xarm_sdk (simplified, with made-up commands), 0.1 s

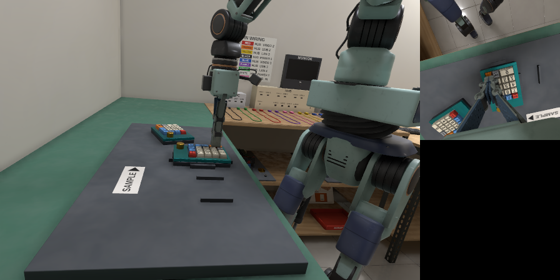R 394 -141 68, 1 1 -100, 39 92 1, 0. Camera 748 374 253, -52 -80 -29, -85 52 10
arm.set_servo_cartesian([393.8, -140.8, 67.6, 179.4, 0.3, 156.9])
arm.set_gripper_position(0)

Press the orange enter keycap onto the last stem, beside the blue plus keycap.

arm.set_servo_cartesian([392.3, -140.6, 80.6, 179.5, 0.3, 156.9])
